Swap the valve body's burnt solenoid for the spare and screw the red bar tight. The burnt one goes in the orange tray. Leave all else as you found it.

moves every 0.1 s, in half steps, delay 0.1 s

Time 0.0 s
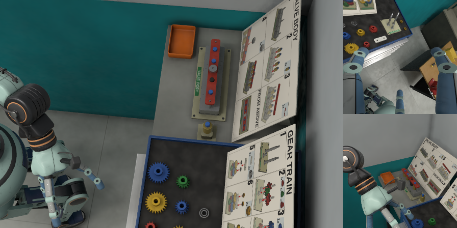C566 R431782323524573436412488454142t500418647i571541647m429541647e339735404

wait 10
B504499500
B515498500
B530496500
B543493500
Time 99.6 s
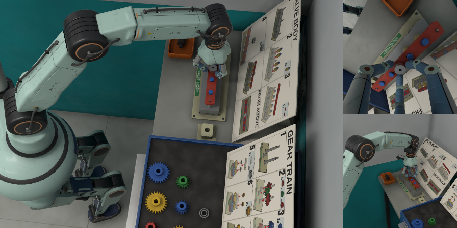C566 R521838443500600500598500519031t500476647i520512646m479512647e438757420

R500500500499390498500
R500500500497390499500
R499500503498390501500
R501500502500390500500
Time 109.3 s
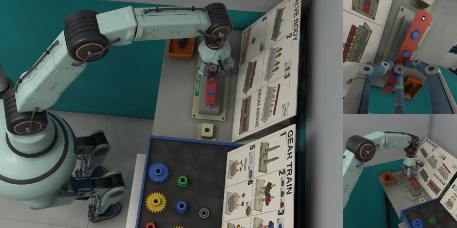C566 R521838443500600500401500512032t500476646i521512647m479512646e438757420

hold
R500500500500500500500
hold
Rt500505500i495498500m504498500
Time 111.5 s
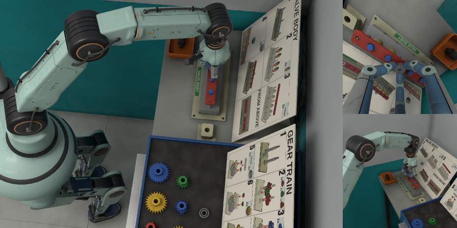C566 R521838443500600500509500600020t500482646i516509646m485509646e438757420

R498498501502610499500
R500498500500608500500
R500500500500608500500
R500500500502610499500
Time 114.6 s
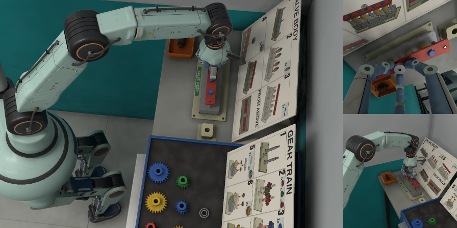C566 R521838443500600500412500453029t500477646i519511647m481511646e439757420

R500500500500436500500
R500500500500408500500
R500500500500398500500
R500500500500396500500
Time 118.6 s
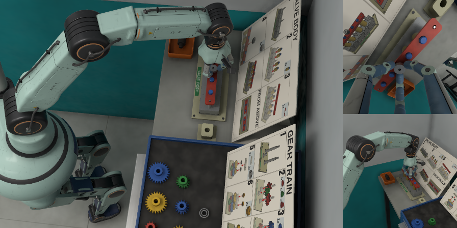C566 R521838443499600500400499502023t500479647i517509648m483510647e439757420

R500500500500606500500t500514493i483491489m516491490
R500500500499610498500t500513494i483491490
R500500500499608498500
R500500500500608500500m514490492
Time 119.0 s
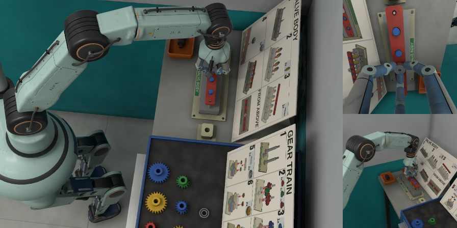C566 R521838443500600500432500573019t500482646i515508646m485510646e439757420

R500500500500610500500i483492491
R500498500500610500500
R500498500500610500500
R500500500500610500500
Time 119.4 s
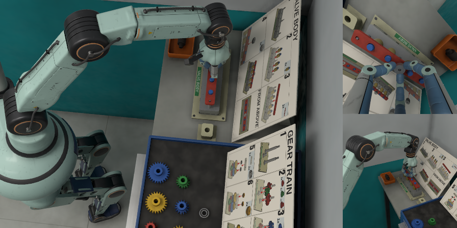C566 R521838443500600500508500600020t500482646i515508646m485509646e439757420

R500500500500610500500
R500500500500610500500
R500500500500612500500
R499500498500610500500
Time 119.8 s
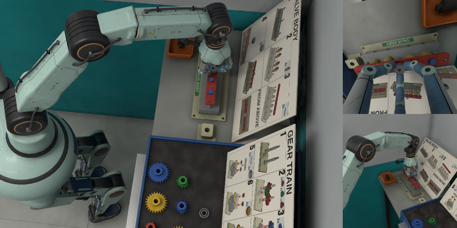C566 R521839443499600499579501561019t500482646i515508646m485509646e439757420

R499500498502608499500
R500500500499610498500
R500500500500610500500
R500500500500610500500
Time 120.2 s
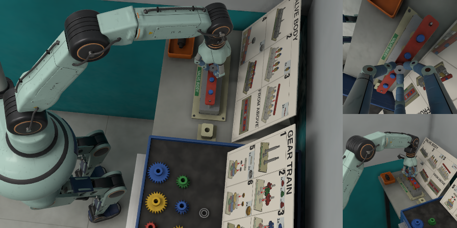C566 R521839443500600499599500483019t500482646i515509646m485510646e439757420

R499500498500612500500
R497500499500610500500
R498500501500608500500
R498500501500610500500i483493491
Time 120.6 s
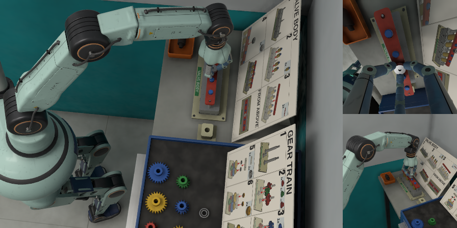C566 R521839443499600500553500415019t500482646i515509646m485510646e439757420

R498500501499610498500
R498500501499610498500
R498500501500610500500
R500500500500610500500
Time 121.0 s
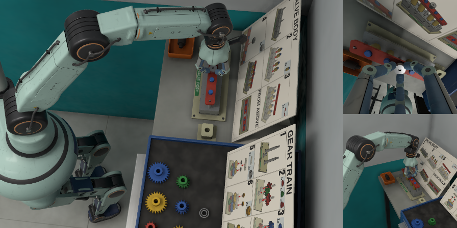C566 R521839443500600500472500404019t500482646i515509646m485510646e439757420

R498500501500608500500
R498500501500600500500
R498500501500564500500
hold
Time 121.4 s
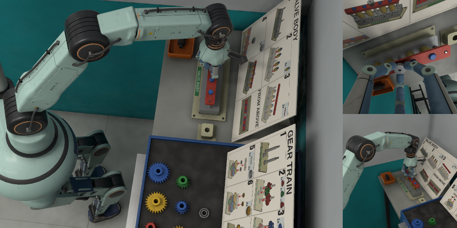C566 R521839443499600500414500449019t500482646i515509646m485509646e439757420

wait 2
Rt500506497i491496496m508495496
Rt500499500i499500500m501500500
Rt500498500i502501500m498501500
Rt500496500i503502500m496502500
R500500500
hold
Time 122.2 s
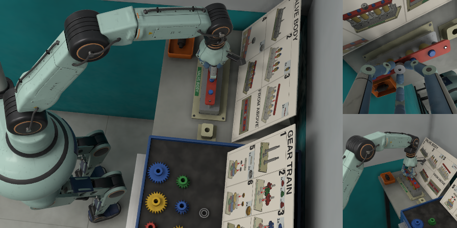C566 R521839443500600500412500453025t500479646i518510647m483510646e439757420

Ri502501500
hold
R500500500500478500500t500499500m499500500
R500500500500436500500
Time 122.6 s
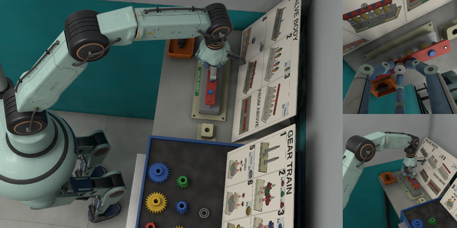C566 R521839443500600500413500451029t500477646i520512647m481512646e439757420

R500500500500406500500
R500500500500398500500
R500500500500396500500
R500500500500396500500
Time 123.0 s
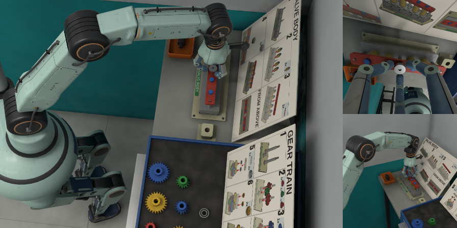C566 R521839443500600500465500406031t500476646i520512647m480512646e439757420

R500500500500396500500
R500500500500396500500
R500500500500396500500
R500500500500396500500
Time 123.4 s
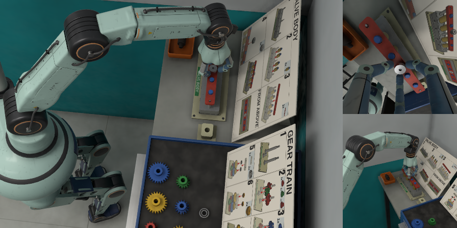C566 R521839443500600500541500409031t500476646i520512647m480512646e438757420

R500500500500396500500
R500500500500396500500
R500500500500396500500
R500500500498394501500
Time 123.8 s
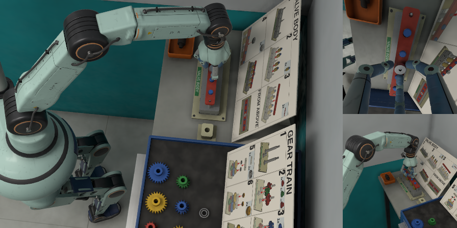C566 R521839443500600500594500466031t500476646i520512647m480512646e438757420

R500500500498396501500
R500500500500396500500
R502500499500396500500
R500500500500398500500
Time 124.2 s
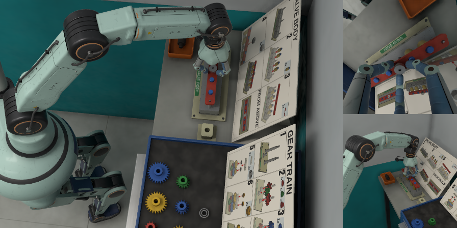C566 R521838443500600500590500543031t500476646i520512647m480512646e438757420

R500502500498396501500
R500500500498396501500
R500500500500396500500
R500500500500396500500
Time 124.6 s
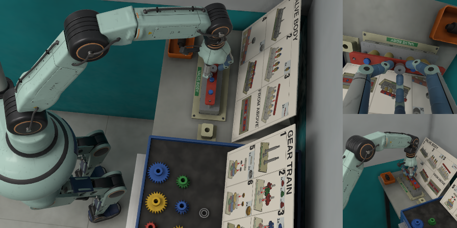C566 R521839443500600500533500594031t500476646i520512647m480512646e438757420

R500500500500398500500
R500500500500396500500
R500500500500420500500
R500500500500462500500
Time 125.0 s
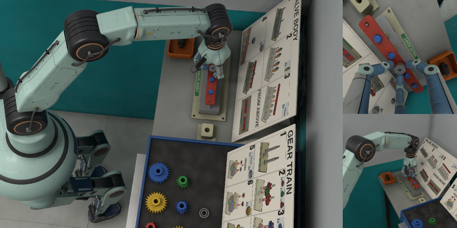C566 R521839443500600500459500591031t500476646i520512647m480512646e438757420

hold
hold
Rt500504500i496497500m504498500
hold
Rt500504500i495497500
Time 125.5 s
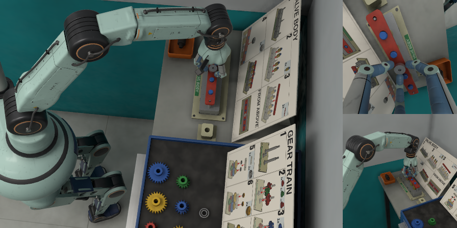C566 R521839443500600500450500587027t500478646i519511647m481511646e438757420

Rt500504500i495497499m504498500
R500500500500506500500t500502500i499500499m500500501
R500500500500538500500t500507497i490494495m509495495
R500500500500574500500t500514493i480489488m519489488
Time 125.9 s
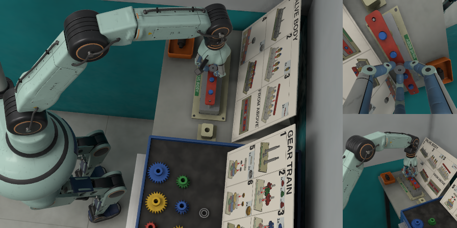C566 R521839443500600500455500589023t500481647i517509647m483510647e438757420

R500500500500590500500t500520489i473485482m526484482
R500500500500594500500m524485483
R500498500500594500500i474487483m524485484
R500498500500594500500
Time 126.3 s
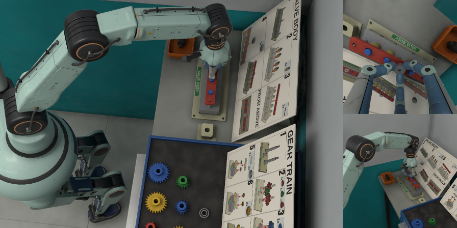C566 R521839443500600500521500598019t500482646i515508646m485509646e438757420

R500498500500594500500
R500498500500592500500
R500498500500592500500
R500498500502594499500
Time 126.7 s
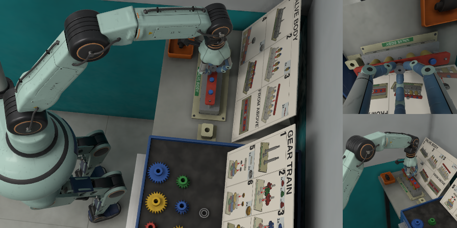C566 R521839443500600500579500561019t500482646i515508646m485509646e439757420

R500498500502594499500
R500498500500588500500
R500500500500554500500
R500498500500518500500
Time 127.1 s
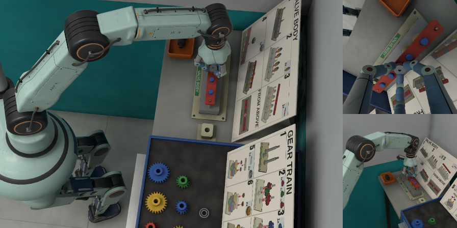C566 R521839443500600500600500500019t500482646i515508646m485509646e439757420

Rt500516492i477489486m521487487
R500498500500500500500t500512494i481492490m516489490
R499498498500504500500
R499500498500520500500
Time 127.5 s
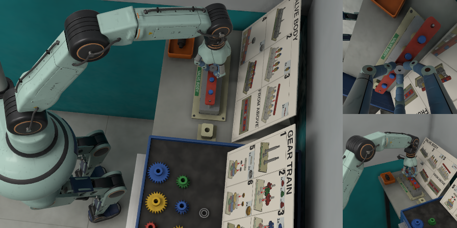C566 R521839443500600500600500497019t500482646i515508646m484509646e439757420

R500500500500536500500t500513494i481491489
R500498500500544500500
R500498500500546500500
R498500501500546500500
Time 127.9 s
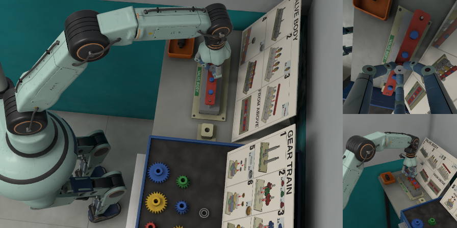C566 R521839443500600500595500470019t500482646i515508646m485509646e439757420

R497500499500546500500
R499498498500546500500
R500498500500546500500t500515492i478490487m518487488
R500500500500546500500t500517491i475490485m520485486
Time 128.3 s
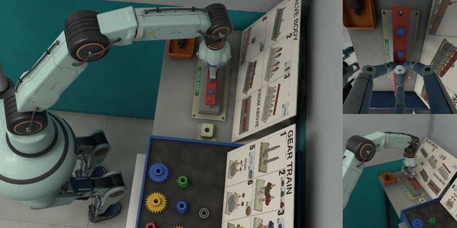C566 R521839443500600500579500439019t500482646i516507646m485510646e439757420

R498500501500546500500t500519490i473489483m522483484
R500498500500546500500
R500498500500542500500
R500498500502532499500
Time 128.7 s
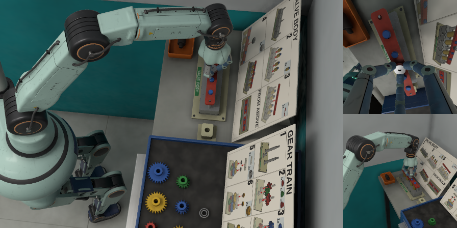C566 R521839443500600500554500416019t500482646i515508646m485510646e439757420

R500498500502522499500
R498498501500518500500
R498498501500516500500
R500498500500514500500
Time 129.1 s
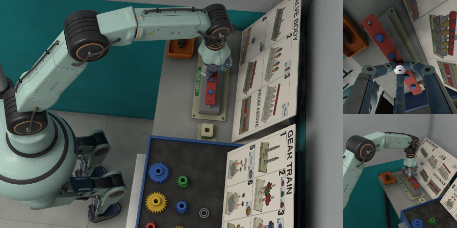C566 R521839443500600500539500408019t500483645i516508646m485510646e438757420

R500498500500516500500
R500498500500516500500i472490483m522482484
R500498500500516500500
R500498500500516500500
